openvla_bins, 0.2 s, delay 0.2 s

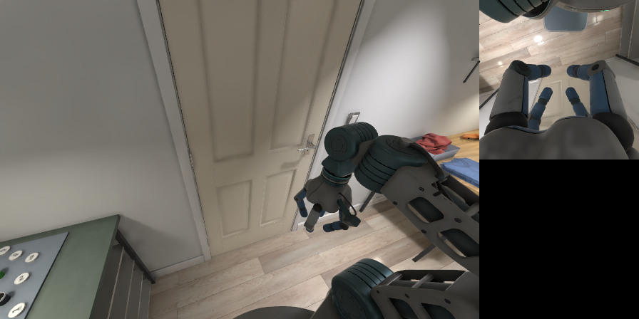R 221 174 497, 0 81 59, -72 -41 56, 47, tips 0 -33 158, 33 0 158, 0 33 158, -33 0 158. Base. Camera 1565, 0 -81 -59

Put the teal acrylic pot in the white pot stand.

128 128 128 128 128 128 74 128 128 128 128 128 128 128 128 128 128 128 128 157 130 152
